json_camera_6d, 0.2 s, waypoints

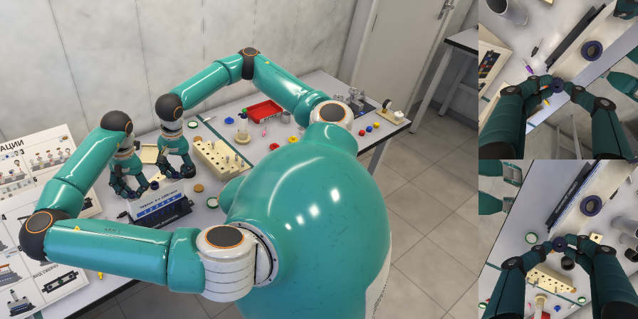R -190 39 1061, -5 73 68, -97 -20 14, 16, tips 0 -17 146, 12 17 147, -12 16 147. L -303 93 994, -5 74 67, 97 19 -14, 15, tips 0 17 145, 12 -17 146, -12 -15 147. Base. Camera 924, 4 -74 -67
{"right": {"position": [-0.190, 0.039, 1.061], "rotation": [-0.239, 0.649, -0.722, -0.970, -0.197, 0.144], "gripper": 0.016, "thumb": [0.000, -0.017, 0.146], "index": [0.012, 0.017, 0.147], "middle": [-0.012, 0.016, 0.147]}, "left": {"position": [-0.303, 0.093, 0.994], "rotation": [0.230, -0.643, 0.730, 0.972, 0.189, -0.139], "gripper": 0.015, "thumb": [0.000, 0.017, 0.145], "index": [0.012, -0.017, 0.146], "middle": [-0.012, -0.015, 0.147]}, "base": [0.000, 0.000, 0.000]}

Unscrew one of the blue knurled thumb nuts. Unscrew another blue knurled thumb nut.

{"right": {"position": [-0.191, 0.038, 1.061], "rotation": [0.176, 0.671, -0.720, -0.983, 0.083, -0.163], "gripper": 0.000, "thumb": [0.000, -0.004, 0.141], "index": [0.012, 0.008, 0.144], "middle": [-0.012, 0.009, 0.144]}, "left": {"position": [-0.303, 0.092, 0.995], "rotation": [-0.186, -0.663, 0.725, 0.982, -0.091, 0.168], "gripper": 0.000, "thumb": [0.000, 0.000, 0.139], "index": [0.012, -0.004, 0.142], "middle": [-0.012, -0.004, 0.143]}, "base": [0.000, 0.000, 0.000]}
